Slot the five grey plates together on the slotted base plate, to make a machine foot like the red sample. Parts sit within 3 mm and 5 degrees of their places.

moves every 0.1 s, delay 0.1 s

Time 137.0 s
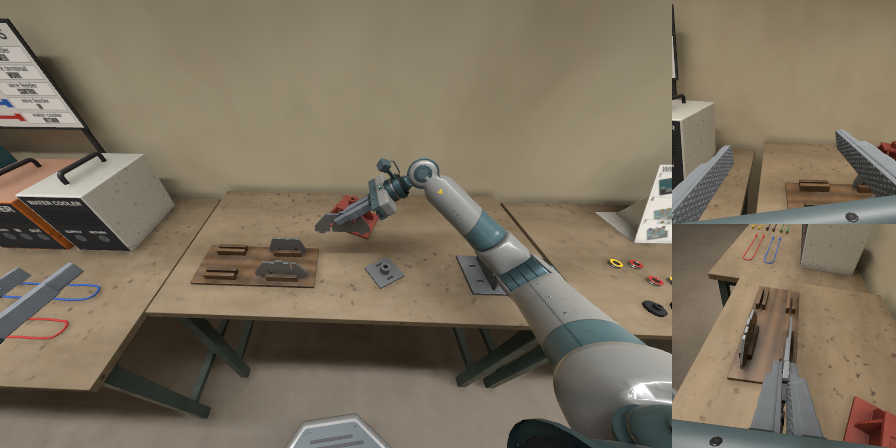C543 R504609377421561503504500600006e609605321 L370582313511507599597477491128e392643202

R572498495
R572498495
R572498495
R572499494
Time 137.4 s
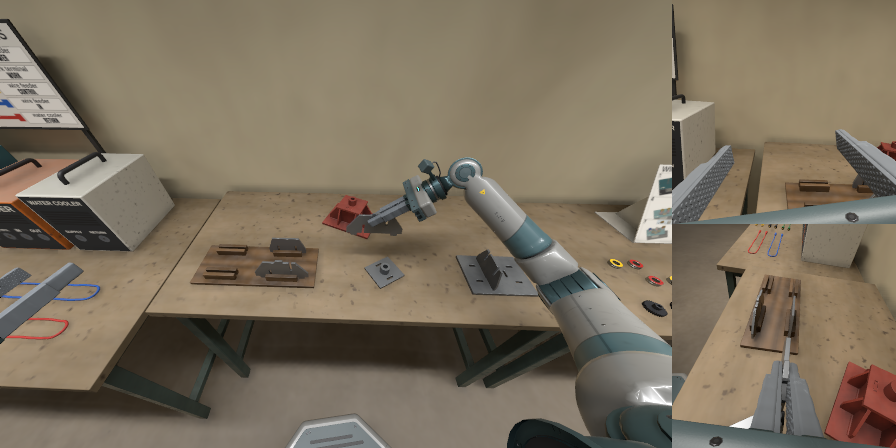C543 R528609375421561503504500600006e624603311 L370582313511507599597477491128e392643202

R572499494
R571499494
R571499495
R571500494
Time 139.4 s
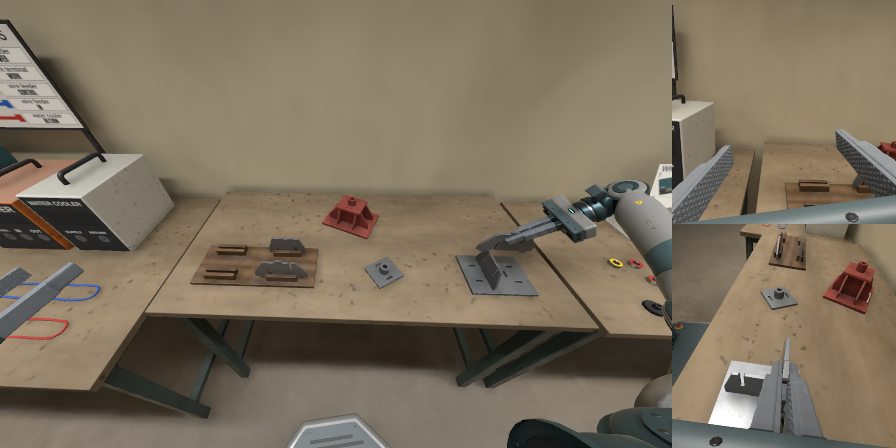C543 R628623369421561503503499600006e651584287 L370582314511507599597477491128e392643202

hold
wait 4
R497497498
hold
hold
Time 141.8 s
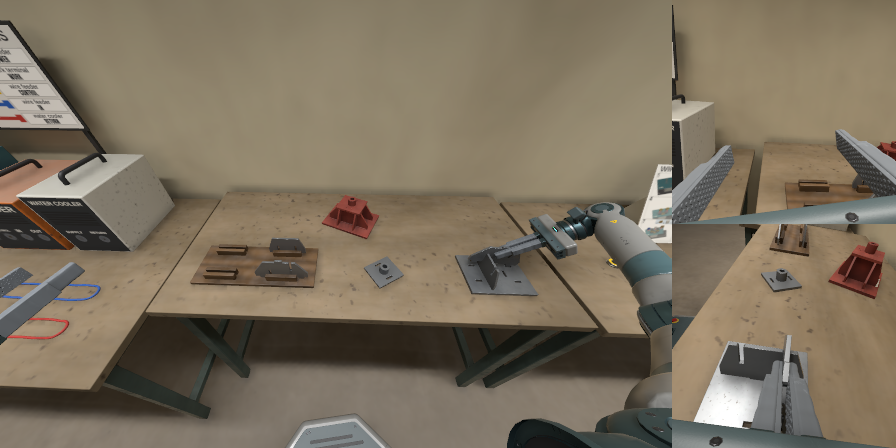C542 R628638369420560504504499600006e648591289 L370582314511507599597477491128e392643203

hold
hold
hold
hold
R496503499
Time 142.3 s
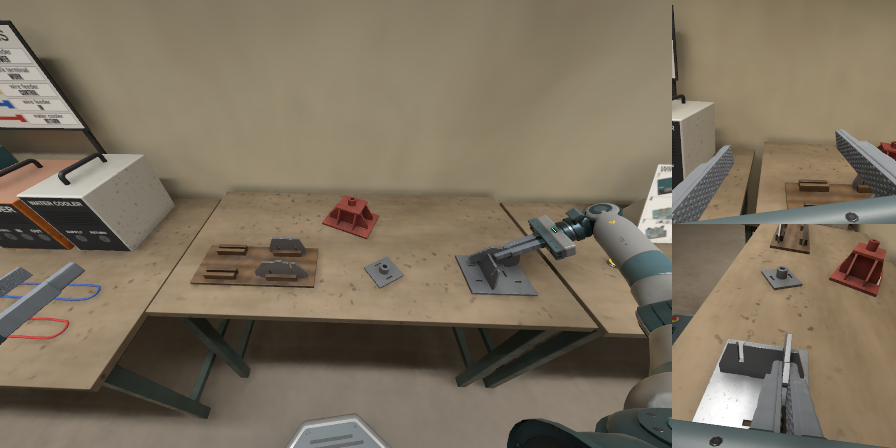C542 R628639369421561503503499600006e648591290 L370582314511507599597477491128e392643203

R498499499500500500500
R498497499500500499500
R498495499500500497500
R497495499500500495500
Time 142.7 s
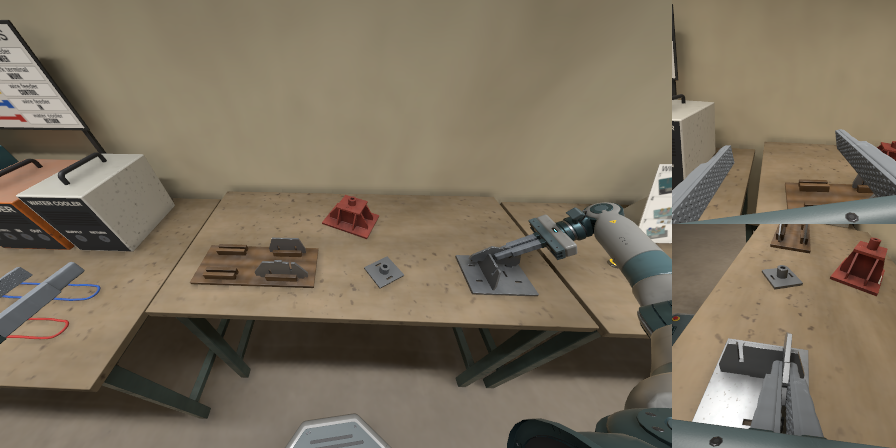C543 R628639368421561503503499600006e648591289 L370582314511507599597477491128e392643202

R497495499500501494500
R497495499500501495500
R498495499500500495500
R499495499500500495500
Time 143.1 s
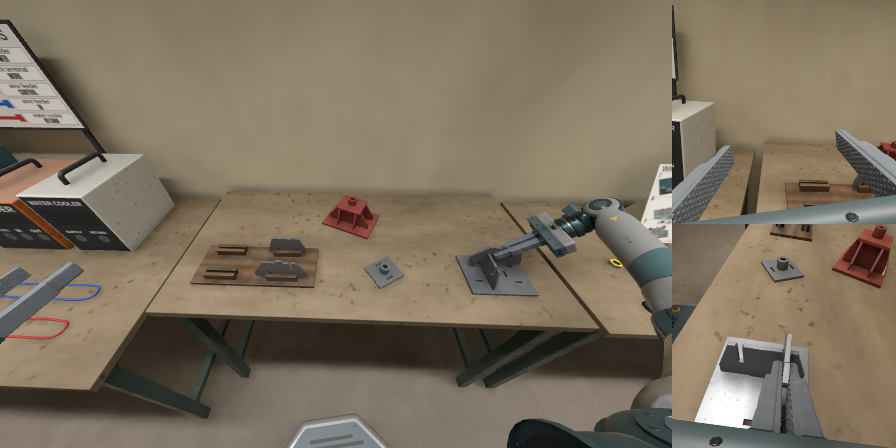C543 R628639368426567503504499600006e650589286 L370581314511507599597478491128e392643202

R499495499500500494500
R499495499500500494500
R499495499500500495500
R499496499
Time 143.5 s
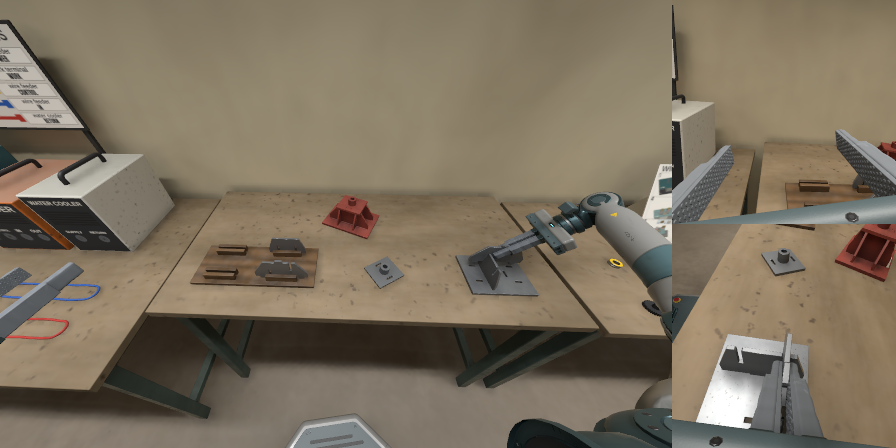C543 R627638368431572503503499600006e651587285 L370581314511507599597478491128e392643202

R500497499500500498500
hold
hold
hold
R499499499
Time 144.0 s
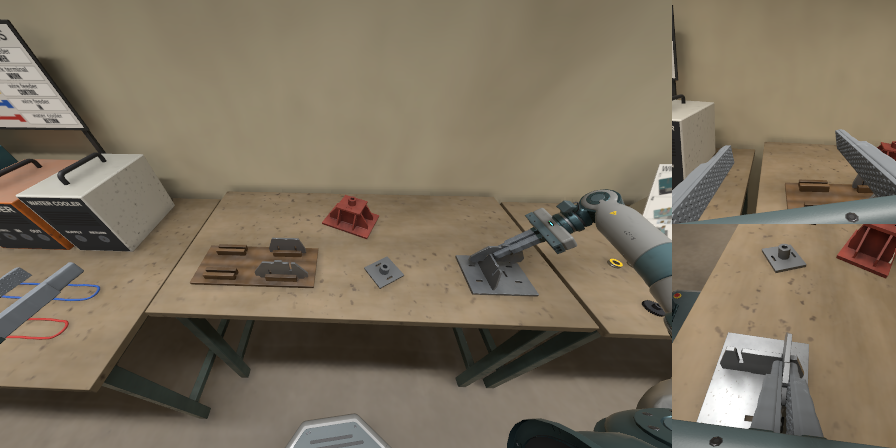C543 R628638368433574503503500600006e651586284 L370581314511507599597477491128e392643202

R499502499
R499504499
R499505498
R499504498500500499500
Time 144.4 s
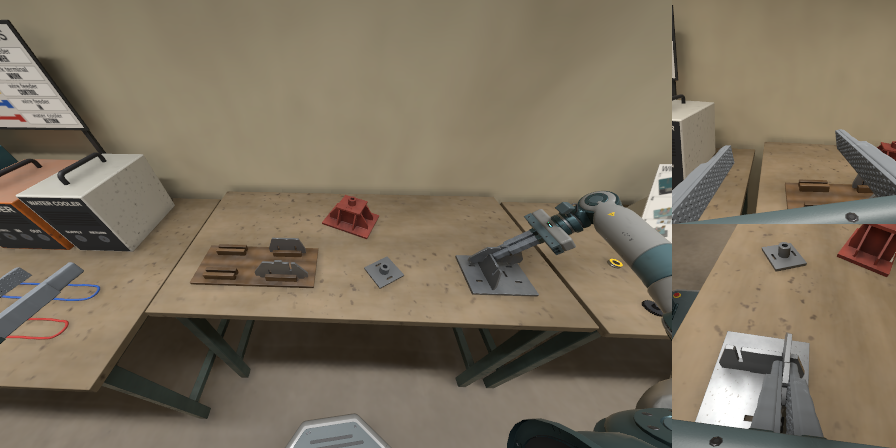C543 R628639369433574503503500600006e651587284 L370581314511507599597477491128e392643202

R499504498
R499504499
R499504499
R499504499
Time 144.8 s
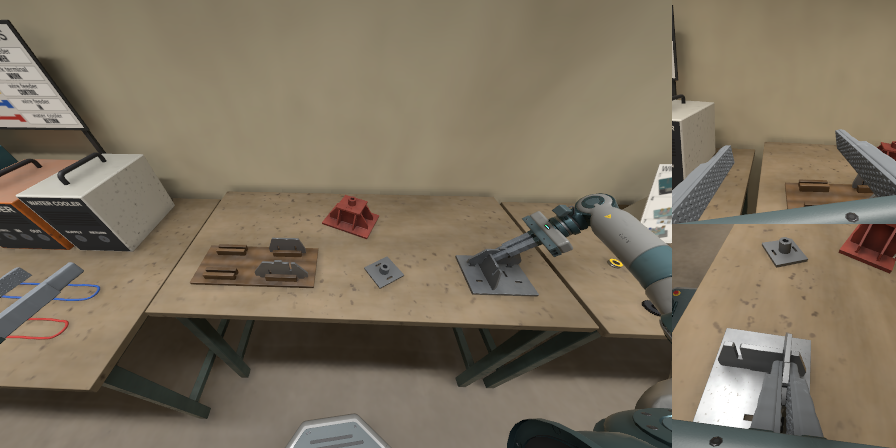C543 R627642368433574502503500600006e651588284 L370581314511507599597477491128e392643202

R500503498
R500502498
hold
R499498499
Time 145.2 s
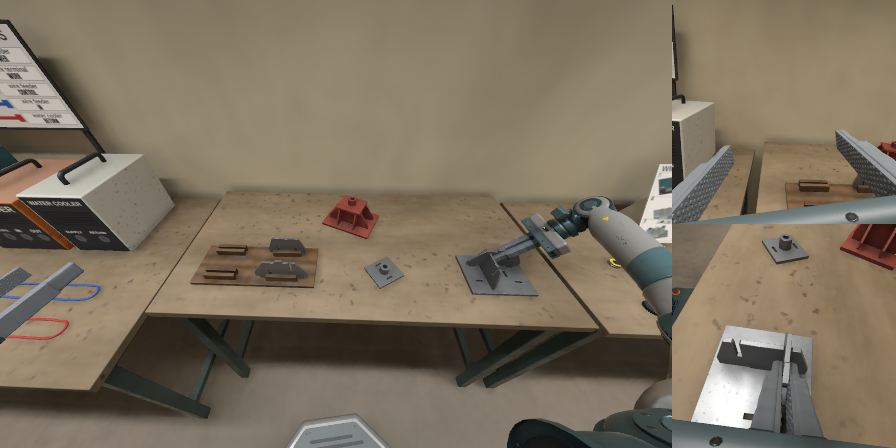C543 R628643368433574502503500600006e651588284 L370581314511507599597477491128e392643202

hold
hold
R499500499
R499503499
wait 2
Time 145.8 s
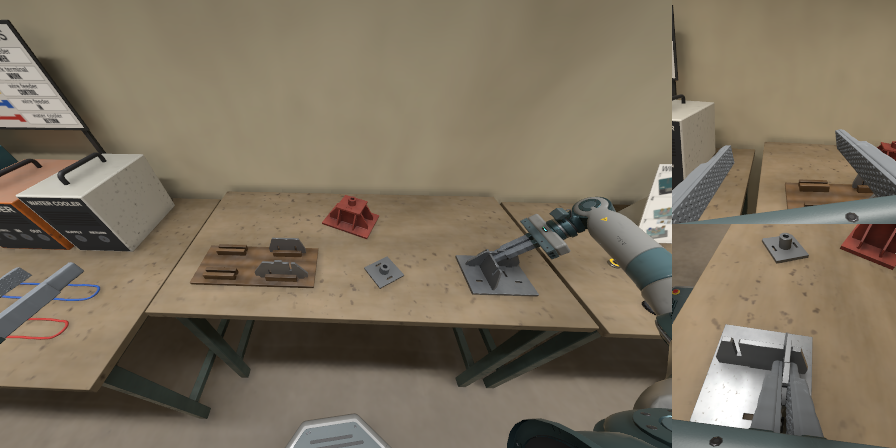C543 R627644368433575502503500600006e650589285 L370581314511507599597477491128e392643202

hold
hold
R499498499500500500516
hold
hold
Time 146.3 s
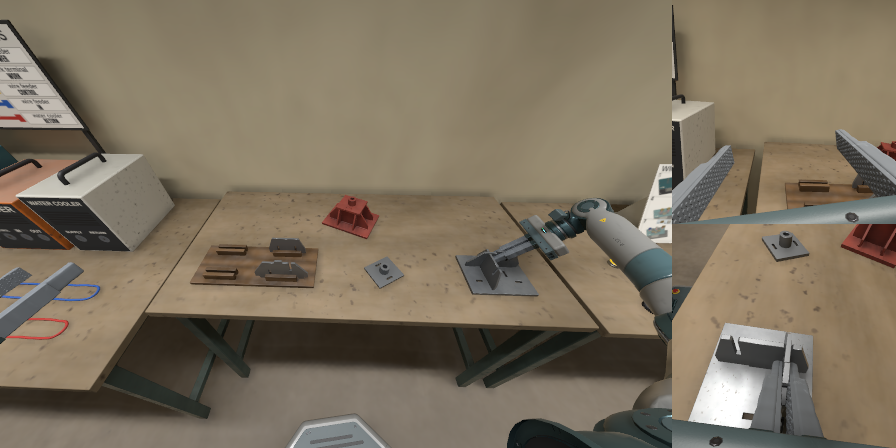C543 R627645368433575502503500600006e650589285 L370581314511507599597478491128e392643202

R499500498
hold
hold
hold
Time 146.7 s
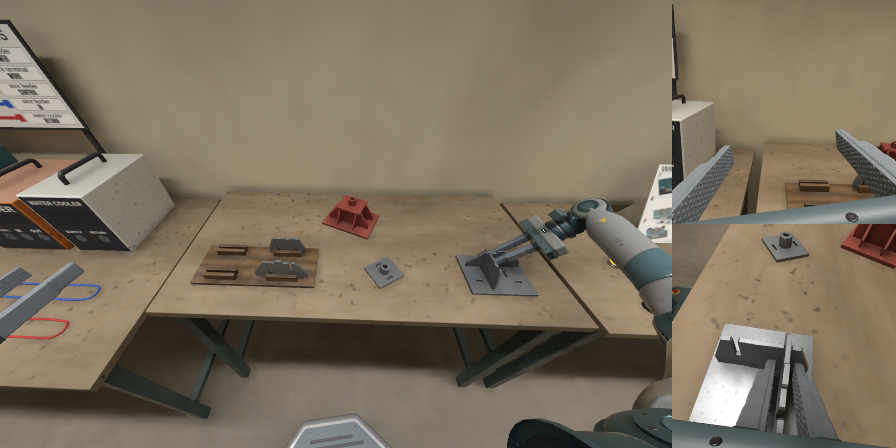C543 R627645369433574502503500600022e650589285 L370582314511507599597477491128e392643202

R500487499
R499474499
R499456499e506486499
R495445498500500500503
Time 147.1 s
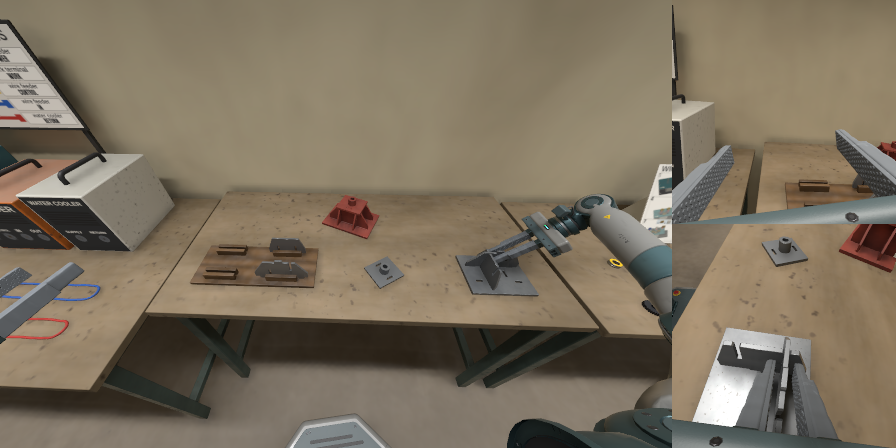C543 R627640369433575502503500600022e651588285 L370582314511507599597477491128e392643202

R480445498
R462455496500500501500
R445472495
R436485494500500502504
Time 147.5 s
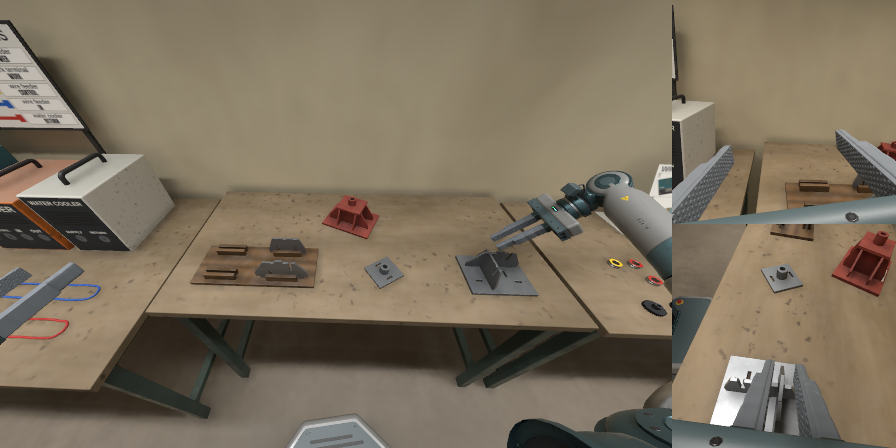C543 R622625368434575503504500600025e654583283 L370582314511507599597478491128e392643202

R430493494500500503500
R429496494500500503503
R429496494500500503500
R429496494
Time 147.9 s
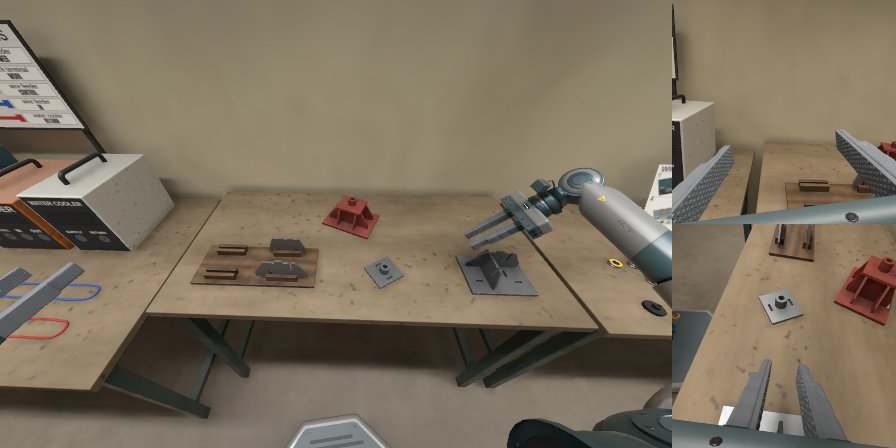C543 R597621366432574502504500600032e654584281 L370582314511507599597477491128e392643202

R429496494500500503500
R429496494500500503504
R430497494
R429498494501500503500
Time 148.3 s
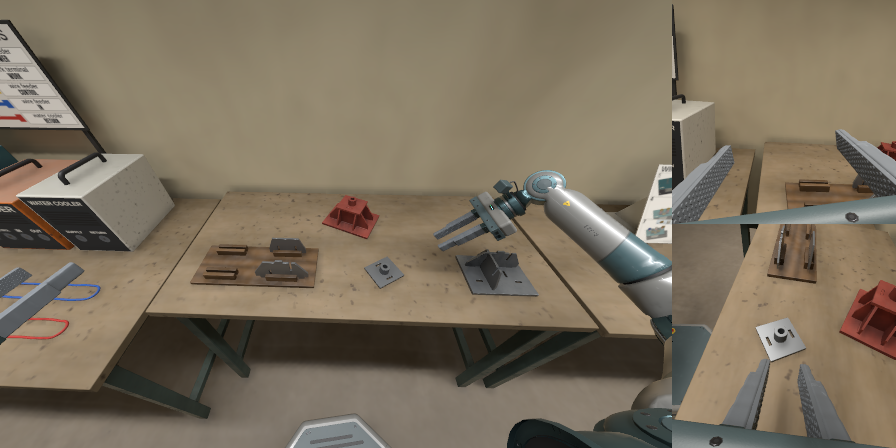C543 R573620365431572502504500600036e650590285 L370582314511507599597477491128e392643202

R429499494
R430498495501500503503e471526525
R430499494
R430499494500500502500
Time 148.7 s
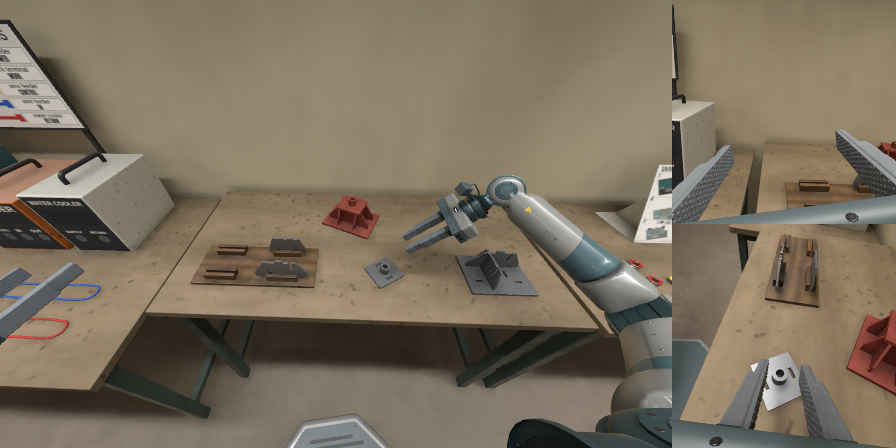C543 R549620363429570503504500600039e642597293 L370582314510507599597477491128e392643202

R430501494500500502500
R431501494500500502500
R431502494500500502500
R431502494500500502500
